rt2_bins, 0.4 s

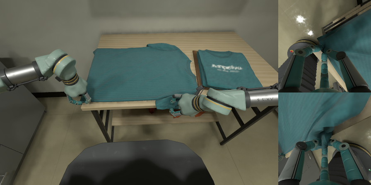R 447 -187 6, 47 33 -82, -76 -32 -57, 13, tips 0 -18 148, 10 6 147, -12 7 147. L 501 240 17, 9 0 -100, 100 0 9, 10, tips 0 6 148, 18 -11 147, -10 -7 148. Base. Head -3 50. Camera 102 -4 538, 64 -3 -77, -5 -100 0

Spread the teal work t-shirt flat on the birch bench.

0 130 129 129 128 128 128 255 128 126 128 124 125 128 132 125 128 128 128 128 128 128 128 207 128 103 110 101 145 106 153 142 102 128 128 128 128 128
